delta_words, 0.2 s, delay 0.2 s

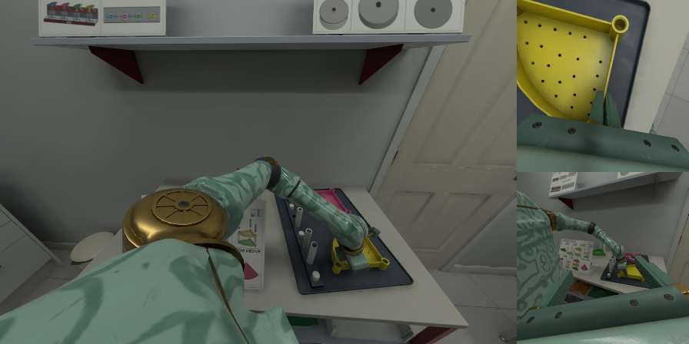R 345 256 -111, -40 7 91, 90 -17 41, 110. L 327 594 335, 33 94 4, 8 2 -100, 2. Base. Head 66 32. Camera 639, 0 53 85, 100 0 0

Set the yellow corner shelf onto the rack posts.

R left 1 L left 3 up 64 away 3 ccw 1 close 2 B500500500 E499500
